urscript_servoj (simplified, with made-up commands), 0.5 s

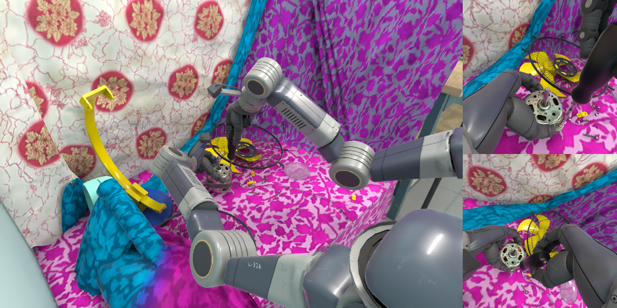R joints -12 62 -16 68 -5 -102 50, 632 -46 187, -2 16 -99, 89 -44 -9, 19, tips 15 29 124, 24 64 125, 6 63 125, -9 40 61, -21 40 55. L joints 3 63 -33 28 77 -60 -14, 675 -15 60, -28 -58 -76, -90 43 0, 68, tips 15 -6 125, 24 -88 125, 7 -89 126, -11 -43 56, -22 -42 51. Torso joints 479. Camera 73 441 675, 61 -52 -59, -66 -75 -2
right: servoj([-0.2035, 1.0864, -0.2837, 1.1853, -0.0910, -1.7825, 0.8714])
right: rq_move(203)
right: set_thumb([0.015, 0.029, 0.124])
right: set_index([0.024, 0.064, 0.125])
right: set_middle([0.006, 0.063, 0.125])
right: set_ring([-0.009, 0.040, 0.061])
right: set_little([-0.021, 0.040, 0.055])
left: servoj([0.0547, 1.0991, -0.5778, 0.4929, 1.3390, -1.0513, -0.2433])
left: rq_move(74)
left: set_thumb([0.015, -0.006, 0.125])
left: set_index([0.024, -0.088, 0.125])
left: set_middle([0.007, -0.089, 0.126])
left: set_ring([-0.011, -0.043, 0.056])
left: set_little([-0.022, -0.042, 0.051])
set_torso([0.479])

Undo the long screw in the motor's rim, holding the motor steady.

right: servoj([-0.1337, 1.0504, -0.3278, 1.2593, 0.1440, -1.6331, 0.3348])
right: rq_move(239)
right: set_thumb([0.015, 0.034, 0.123])
right: set_index([0.023, 0.060, 0.124])
right: set_middle([0.006, 0.061, 0.125])
right: set_ring([-0.009, 0.041, 0.057])
right: set_little([-0.021, 0.040, 0.052])
left: servoj([0.0546, 1.0994, -0.5785, 0.4934, 1.3381, -1.0515, -0.2407])
left: rq_move(113)
left: set_thumb([0.019, -0.050, 0.116])
left: set_index([0.022, -0.067, 0.124])
left: set_middle([0.006, -0.066, 0.121])
left: set_little([-0.021, -0.041, 0.051])
